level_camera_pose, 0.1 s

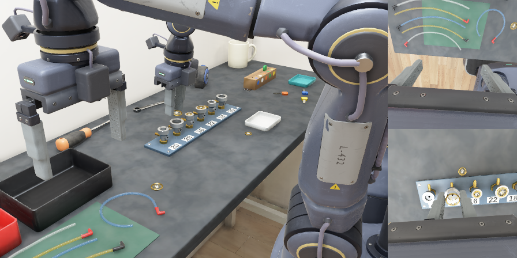R -47 385 890, -9 99 7, 59 0 81, 27. L -140 245 436, 0 100 0, 59 0 81, 110. Camera 465, 0 45 89, 100 0 0
R488596473491599507559500581027 L465561359500600500559500581110

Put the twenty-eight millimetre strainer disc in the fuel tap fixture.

R488596473490599507559500581025
